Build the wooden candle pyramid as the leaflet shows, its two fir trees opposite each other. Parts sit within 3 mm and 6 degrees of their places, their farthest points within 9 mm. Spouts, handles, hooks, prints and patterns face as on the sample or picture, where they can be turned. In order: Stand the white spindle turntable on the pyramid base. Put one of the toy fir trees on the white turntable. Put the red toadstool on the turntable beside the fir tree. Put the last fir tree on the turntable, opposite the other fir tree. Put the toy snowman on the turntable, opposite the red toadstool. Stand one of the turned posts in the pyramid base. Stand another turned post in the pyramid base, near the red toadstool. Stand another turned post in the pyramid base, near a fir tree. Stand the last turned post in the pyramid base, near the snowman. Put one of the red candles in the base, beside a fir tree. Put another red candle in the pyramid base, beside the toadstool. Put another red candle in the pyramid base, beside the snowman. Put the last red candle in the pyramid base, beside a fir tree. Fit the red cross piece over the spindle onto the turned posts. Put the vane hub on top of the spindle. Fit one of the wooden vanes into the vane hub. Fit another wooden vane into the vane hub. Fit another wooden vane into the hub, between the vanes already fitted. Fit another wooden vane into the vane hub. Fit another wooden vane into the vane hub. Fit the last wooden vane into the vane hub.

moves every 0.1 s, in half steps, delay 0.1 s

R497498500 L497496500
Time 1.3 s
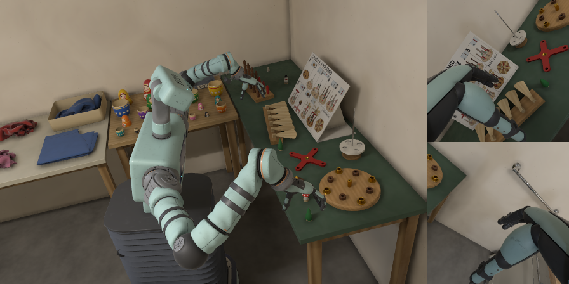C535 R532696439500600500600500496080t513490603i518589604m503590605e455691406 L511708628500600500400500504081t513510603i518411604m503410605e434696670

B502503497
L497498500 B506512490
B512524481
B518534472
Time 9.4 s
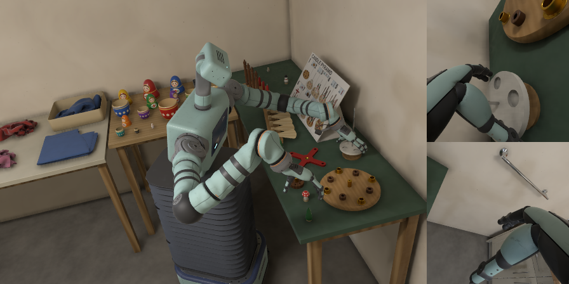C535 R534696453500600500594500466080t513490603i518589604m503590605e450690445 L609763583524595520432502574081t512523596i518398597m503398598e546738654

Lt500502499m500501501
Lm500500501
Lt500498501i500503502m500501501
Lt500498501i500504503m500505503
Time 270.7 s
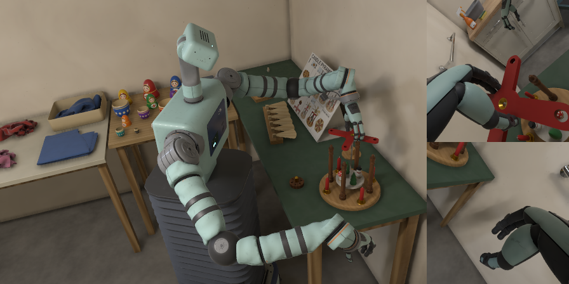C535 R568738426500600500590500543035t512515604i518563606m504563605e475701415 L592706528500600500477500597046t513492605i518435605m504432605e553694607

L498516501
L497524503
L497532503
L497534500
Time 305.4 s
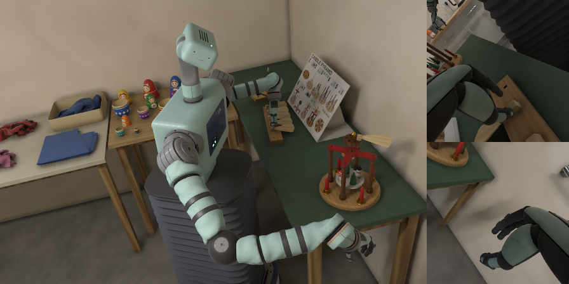C535 R568738426500600500590500543035t512515604i518563606m504563605e476701415 L532758641492600500500500600014t513479605i513442606m506464563e468715651

L497522500i500507500e504522483
L497510500t500495500i501508500
Lt500495500i501507500
Lt500495500i501508499
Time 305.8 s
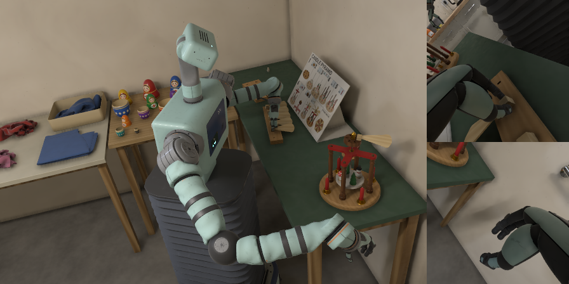C535 R568738426500600500590500543035t512515604i518563606m504563605e476701415 L532763641492600500500500600004t513473605i513451607m506464563e468719648

Lt500496499i501507498
Lt501488496i502514494m500500498
Lt502480492i504521490m500500497
Lt502478490i504522489
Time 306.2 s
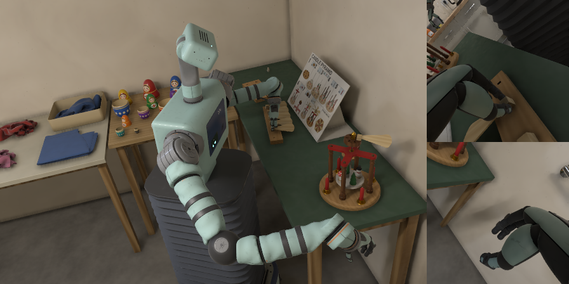C535 R568738426500600500590500543035t512515604i518563606m504563605e476701415 L532763641492600500500500600002t513473605i513454606m506463561e468719648

L498496501t502478491m500500497
L498490501t502479491m500500497
L497484500
L499478498m500500497
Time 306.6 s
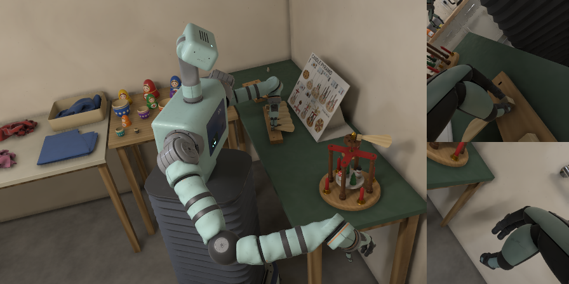C535 R568738426500600500590500543035t512515604i518563606m504563605e476701415 L532762641492600500500500600001t512472604i514454606m506463558e468719648

L500474497
L514468486500494500500
L531462472502484499500t504480492m500500498
L547454456500472497500
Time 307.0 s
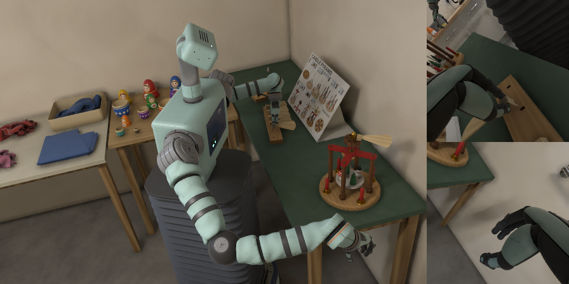C535 R568738426500600500590500543035t512515604i518563606m504563605e476701415 L534756639492600500496500600001t511472604i515454606m506463555e469716650

L558448441500462497500e526514491
L562446433502460496500m500499498e532518489
L561446429502460496500e539512494
L560446425500462497500e546508496
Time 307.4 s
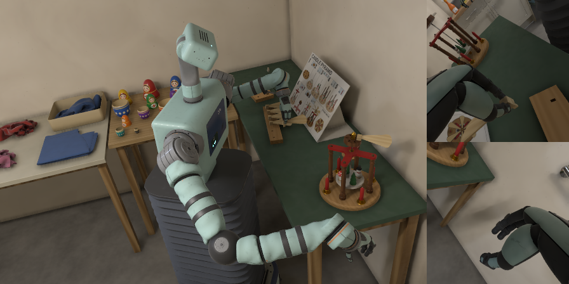C535 R568738426500600500590500543035t512515604i518563606m504563605e476702415 L549744624494600500466498594001t512472604i515454606m506463553e477718650

L557444424500464497500e553504495
L554444424500464497500e559500495
L551446421500464497500e566494498
L550446419502466496500t505479492e574486498
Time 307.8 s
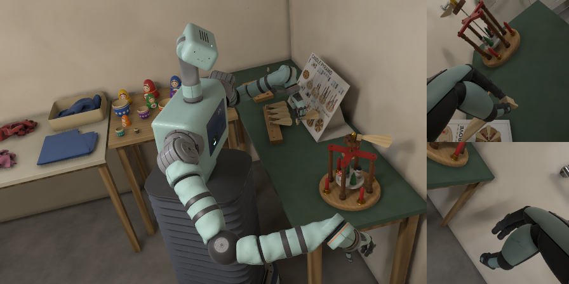C535 R568738426500600500590500543035t512515604i518563606m504563605e475702415 L561732608495600500442497581001t512472604i515454606m506462553e489717650

L549444418502466496500e583478496
L545444416502466499500e590470493
L542444416502466499500e596462488
L539444416502464499500e601452481
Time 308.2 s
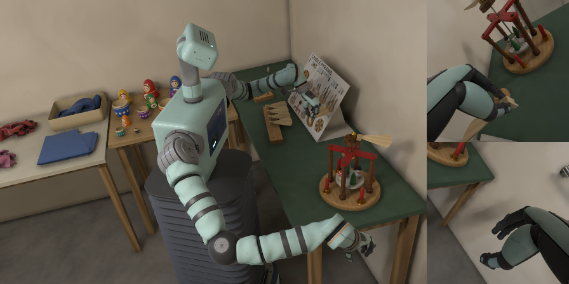C535 R568738426500600500590500543035t512515604i518563606m504563605e475701415 L572721589496600501423496564002t513472604i515454606m506462553e509710648

L536444412502464499500e606446471
L535444411503464497500e610438458
L534446409503462497500e609436443
L531446409502460499500e603438427
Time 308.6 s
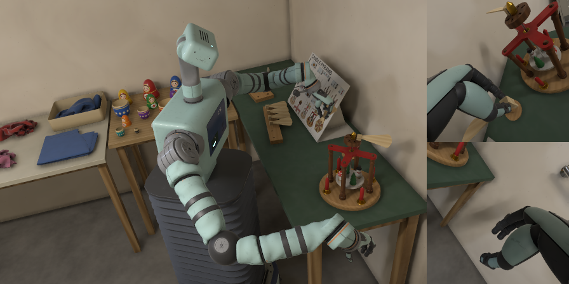C535 R568738426500600500590500543035t512515604i518563606m504563605e475701415 L579711572496600502410495544002t513472604i515454606m506462553e527700643

L530446408502460499500e596438412
L530450405502456499500e589434400
L529456406502454499500e577430392
L527468407502458499500e560438390
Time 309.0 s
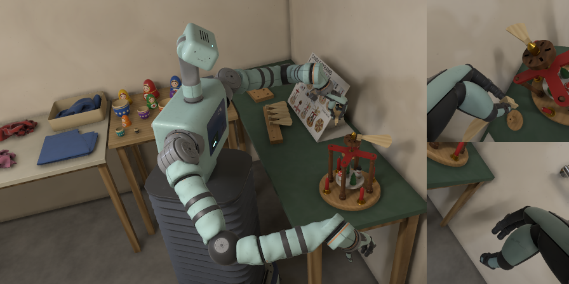C535 R568738426500600500590500543035t512515604i518563606m504563605e475701415 L587700549495600503400495508002t513472604i515454606m506462553e552681619

L525482414502464499500t505479492i503521490e542454395
L517500439502476499500
L509512464
L503510485
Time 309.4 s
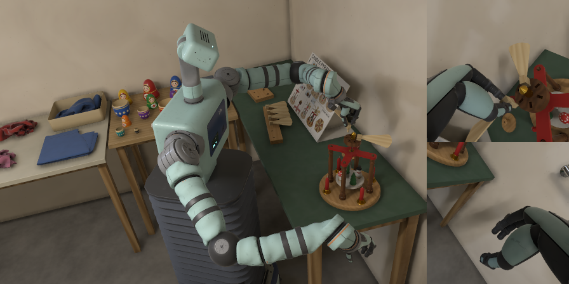C535 R568739426500600501590500543035t512515604i518563606m504563605e475701415 L592700535494600503401495489002t515472604i514454606m506462553e559675603

hold
hold
L497496503500500500500
L498496501
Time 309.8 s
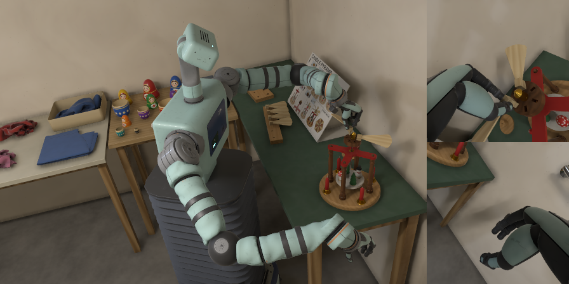C535 R568738426500600500590500543035t512515604i518563606m504563605e475701415 L592700534494600503401495490002t516472604i514454606m506462553e559676602

L498496501
L495492504500506500500t500479491
L494486505500514500500
L499486506497520500500
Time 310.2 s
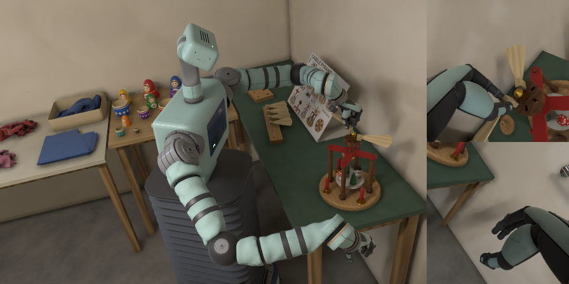C535 R568738426500600501590500543035t512515604i518563606m504563605e475701415 L592699535494600503400495493001t516472604i514454606m506462553e559676602

L505492506497524500500
L505502503500518500500
L504508499500512500500t499480492
L502506499
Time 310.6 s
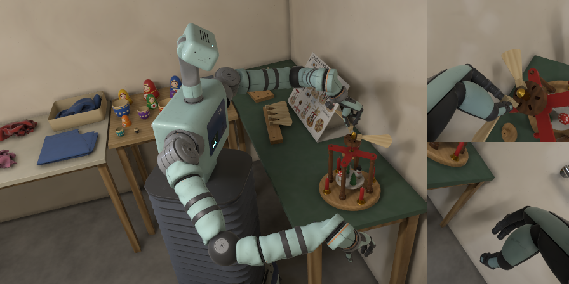C535 R568738426500600500590500543035t512515604i518563606m504563605e475701415 L593699535495600503400495507001t516472604i514454606m506462553e558680604

hold
hold
hold
hold
L498498501499496498500e499508493
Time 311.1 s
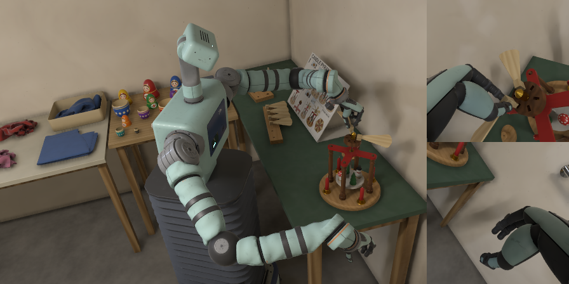C535 R568738426500600500590500543035t512515604i518563606m504563605e475701415 L593700535495600503401495509001t515472604i514453606m506462553e557682604

L498500501499494498500
L497502503500494497500
L497502503499494496500
L497500503499496498500
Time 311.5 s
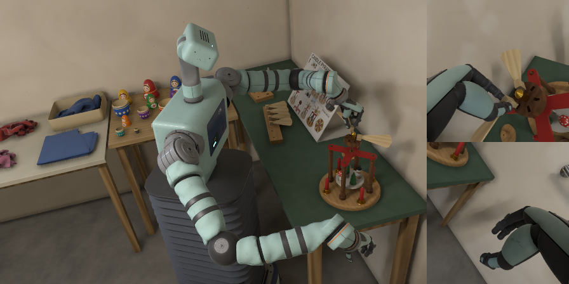C535 R568738426500600501590500543035t512515604i518563606m504563605e475701415 L593701535497600503400496505001t515472604i514453606m506462553e557682604

L497502503
L498506501
L498506501
L497504503
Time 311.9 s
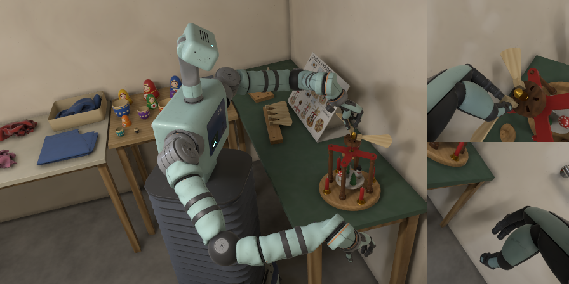C535 R568738426500600500590500543035t512515604i518563606m504563605e475701415 L593702535497600502400497504001t515472604i514453606m506462553e557683604

L497500503
hold
Lt499480492i504522489
L498498501499500498500
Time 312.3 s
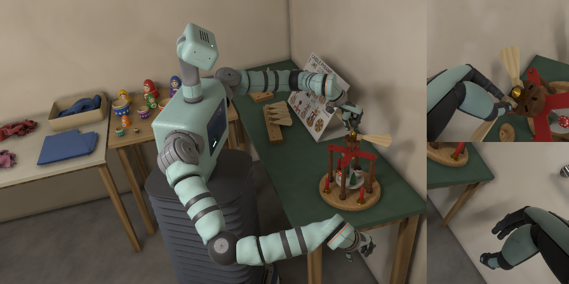C535 R568738426500600500590500543035t512515604i518563606m504563605e475701415 L593702535497600502400497504001t515472604i514453606m506462553e557683604

L497502503495500497500t499479491i504523488
L495506504492500496500
L495510504493498498500
L497516503
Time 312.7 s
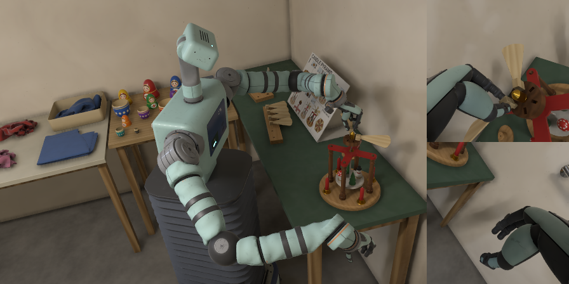C535 R568738426500600501590500543035t512515604i518563606m504563605e475701415 L593703535499600498400499504001t512472604i514454606m506462553e556686606

L498520501
L500524500
Lt504479492
L498512501
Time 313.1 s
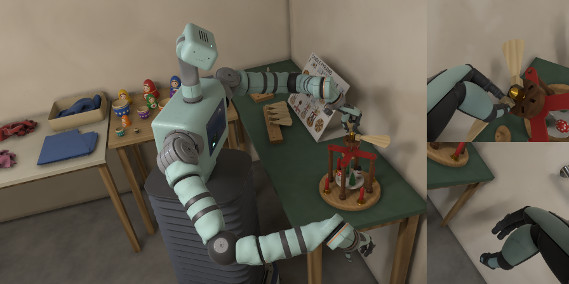C535 R567738426500600500590500543035t512515604i518563606m504563605e475701415 L593706535499600497400499503001t511472604i514454605m506462553e555688606

hold
hold
L500504500t504478491i504521489
L503502500
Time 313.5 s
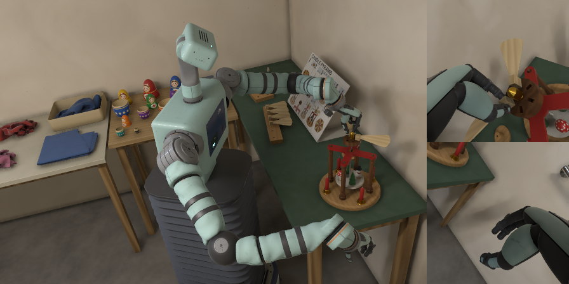C535 R568738426500600500590500543035t512515604i518563606m504563605e475701415 L593706535499600497400499503002t512472604i514454605m506462553e555688606

L503502500
hold
L498502501
hold
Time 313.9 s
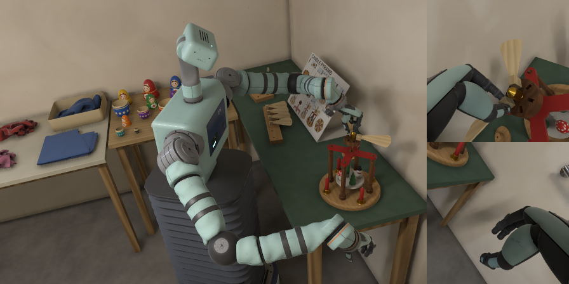C535 R568738426500600500590500543035t512515604i518563606m504563605e475701415 L594706535499600497400499503002t512472604i514454605m506462553e555688606

hold
L498502501501492502500
L498502501501482502500
L498502501501476502500
L498502501501478502500
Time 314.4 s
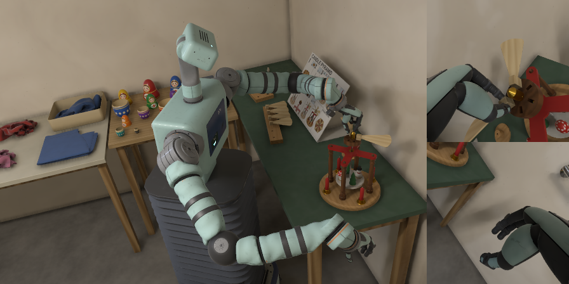C535 R568738426500600500590500543035t512515604i518563606m504563605e475701415 L594706535498600498400498497002t512472604i514454605m506462553e556686605

L500502503500486500500
Lt507478491i504521490
hold
hold
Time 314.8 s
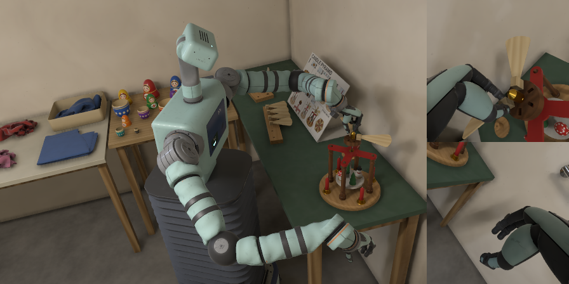C535 R568738426500600501590500543035t512515604i518563606m504563605e475701415 L594706535498600498401498486002t511472604i514454605m506462553e557684604

L498498501501488502500
L498496501501478502500e507484481
L498496501503484500500
hold
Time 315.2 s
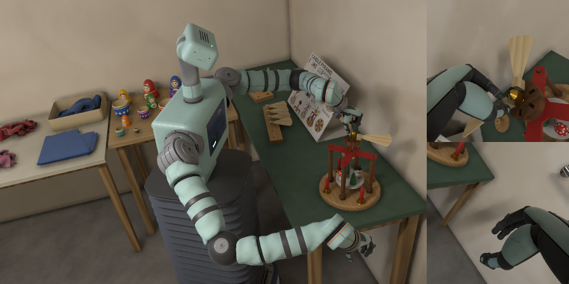C535 R568738426500600501590500543035t512515604i518563606m504563605e475701415 L594706535498600499403497476002t511472604i514454605m506462553e558681602

hold
L500498503
Lt508477491
hold
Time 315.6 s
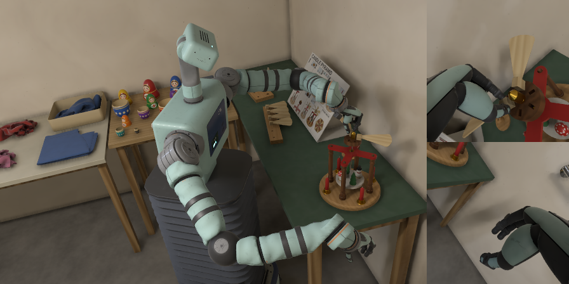C535 R568738426500600500590500543035t512515604i518563606m504563605e475701415 L594706535498600499403498476002t511472604i514454605m506462553e558681601

L498498501500498500500
L498498501500494500500
L500498503500490500500e503482497
L500498503500490500500e504476499
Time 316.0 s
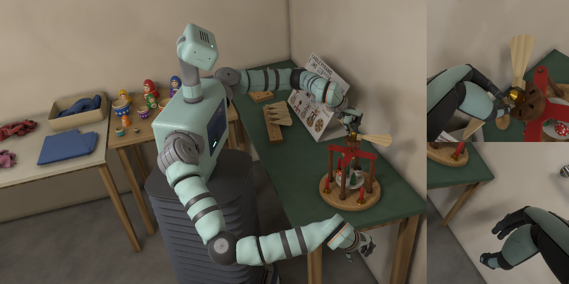C535 R568738426500600500590500543035t512515604i518563606m504563605e475701415 L594706535498600499404497473002t512472604i514454605m506462553e558680601

L498498501500496500500e503486500
L498498501500510500500
L498498501499522498500
L498498501497528500500
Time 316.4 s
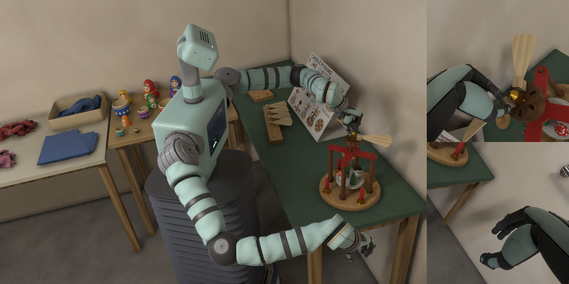C535 R568738426500600501590500543035t512515604i518563606m504563605e475702415 L594706535498600499402498478002t513472604i514454605m506462553e558679603

L500498503497524500500
L500498503499514498500
hold
hold
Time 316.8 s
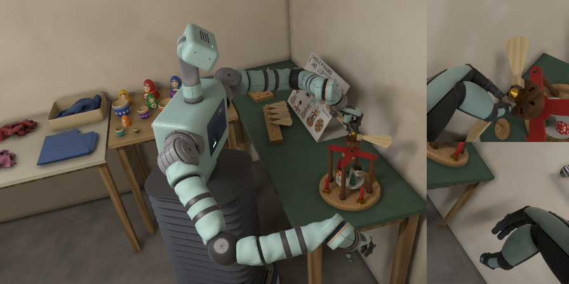C535 R568738426500600500590500543035t512515604i518563606m504563605e475702415 L594706535498600498401498490002t514472604i514454606m506462553e557682605

hold
L498498501500508500500
L498498501499518498500
L498498501497522500500
L498498501497522500500
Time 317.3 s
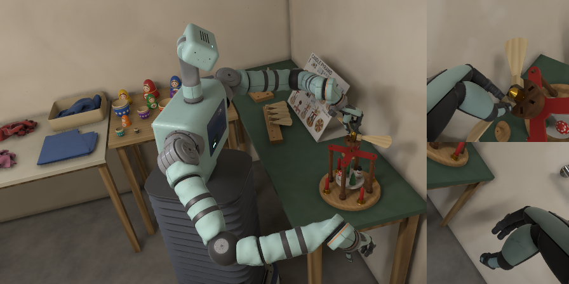C535 R568738426500600501590500543035t512515604i518563606m504563605e475702415 L594706535498600498400498497002t515472604i514454606m506462553e557683606

L498498501499514498500
hold
hold
L498498501500508500500
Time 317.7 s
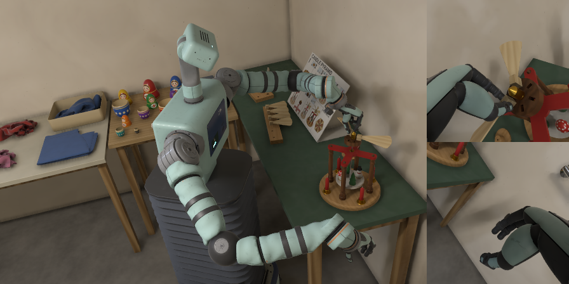C535 R568738426500600500590500543035t512515604i518563606m504563605e475702415 L594706535498600497400499507002t516472604i514454606m506462553e556686608

L498498501499514498500
hold
hold
Lt501478491i504521490
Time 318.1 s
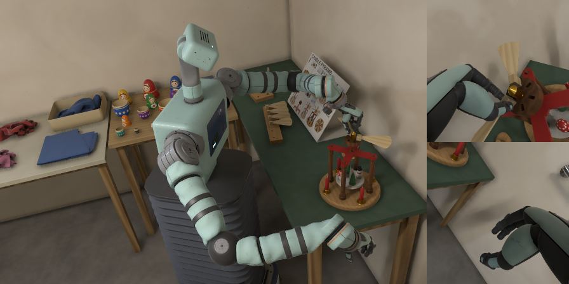C535 R568738426500600500590500543035t512515604i518563606m504563605e475702415 L594706535499600497401499514001t517472604i514454606m506462553e555687609

hold
L498498501500502500500
L498498501500508500500
L498498501498514501500
hold
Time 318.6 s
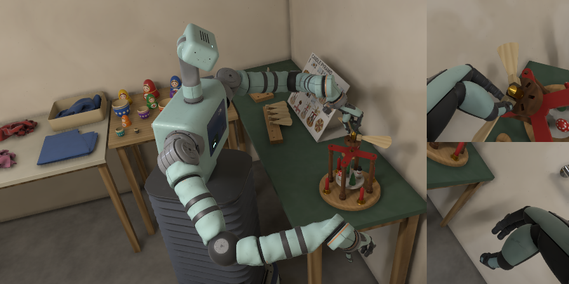C535 R568738426500600501590500543035t512515604i518563606m504563605e475702415 L594706535499600497401499516001t516472604i514454606m506462553e555687609

L500498503499504498500t500478491
L498498501
L497498500500500500500
hold
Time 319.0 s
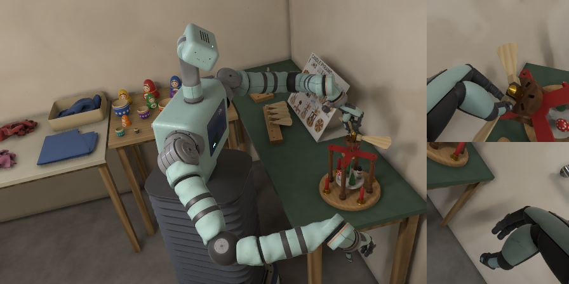C535 R568738426500600500590500543035t512515604i518563606m504563605e475702415 L594706535499600496402499521001t516472604i513454606m506462553e554688610

L498498501
hold
L497498503500502500500
L498498501500510500500t499478490i504522489
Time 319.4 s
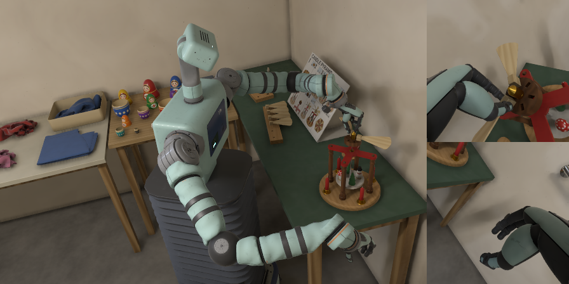C535 R568738426500600500590500543035t512515604i518563606m504563605e475702415 L594706535498600496402499521001t516472604i513454606m506462553e554688610

L498498501499514498500
hold
L498498501500502500500
L498498501
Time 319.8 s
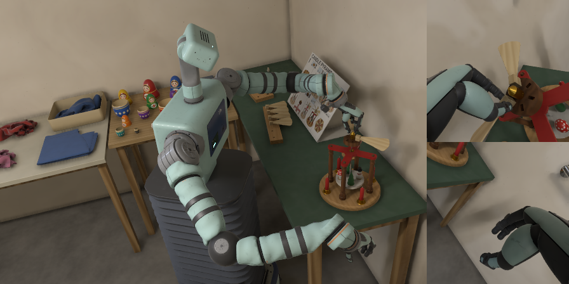C535 R568738426500600500590500543035t512515604i518563606m504563605e475702415 L594706535499600496404500527001t515472604i514453606m506462553e554689611

hold
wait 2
L497498503t499479491
hold
L497500503
